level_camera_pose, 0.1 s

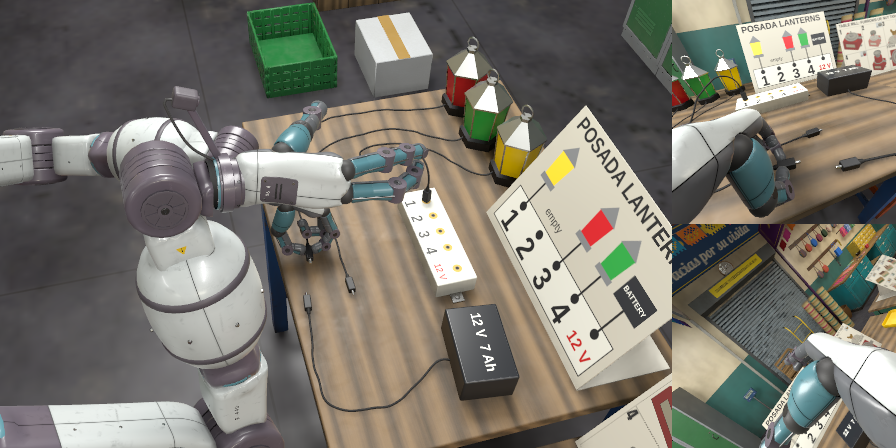R 41 611 656, 58 20 79, 81 -1 -59, 119, tips 21 -14 152, 30 130 154, 6 130 154. L -37 1148 895, 11 93 -36, -97 2 -23, 0, tips 24 -41 132, 27 -71 136, 9 -54 86. Base. Camera 1164, 1 76 64, 100 -1 0
R510653414558520579581499441119t500500500i500500500m500500500 L491787474511593464403502477000t500500500i500500500m500500500 B500500500

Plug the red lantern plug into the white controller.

L495781474514597479402511485000t500495498i501506497m500500496
